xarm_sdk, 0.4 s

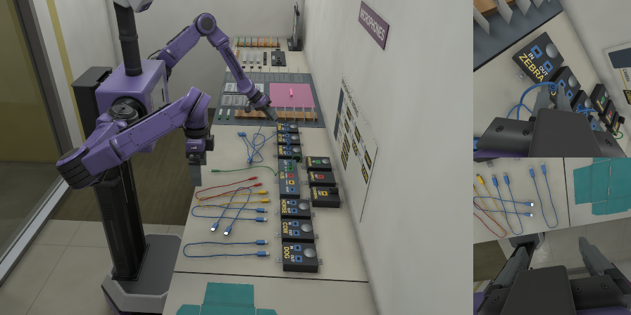R 346 -429 330, 0 0 -100, 0 -100 0, 94. L 588 371 109, 67 -5 -74, 49 -72 49, 15. Base. Camera 508 -1311 951, -5 84 -54, 100 6 0
right.set_servo_cartesian([345.8, -428.5, 330.4, 179.9, -0.1, 0.0])
right.set_gripper_position(850)
left.set_servo_cartesian([588.5, 371.4, 108.7, 146.2, -27.2, 51.2])
left.set_gripper_position(134)
base.move(0.0, 0.0, 0.0)

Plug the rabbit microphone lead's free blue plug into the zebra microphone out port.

right.set_servo_cartesian([345.8, -428.7, 330.3, 179.9, -0.1, 0.1])
left.set_servo_cartesian([613.2, 385.3, 103.6, 172.3, -39.9, 10.9])
left.set_gripper_position(0)
